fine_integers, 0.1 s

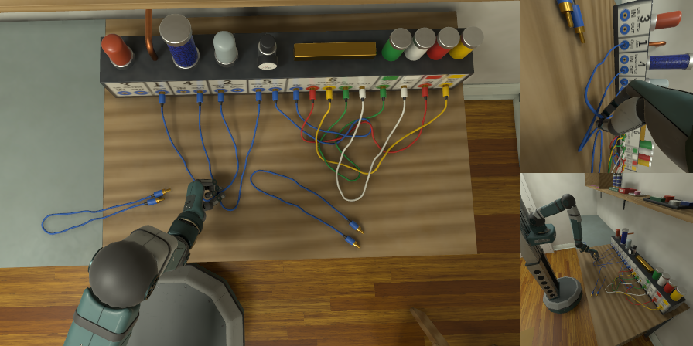R 501 -248 37, 19 -64 -74, 97 22 5, 0, tips 15 37 125, 16 52 126, 6 44 65. Base. Camera 385 -340 1276, 13 -1 -99, -3 -100 1
50101,-24759,3724,15663,19289,-5432,0,1471,3742,12452,1649,5209,12567,644,4434,6492,0,0,0

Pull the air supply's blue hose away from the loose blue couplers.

50080,-24745,3755,15644,19307,-5408,1366,1471,2542,12452,1449,6809,12567,644,4334,7292,-4,0,1
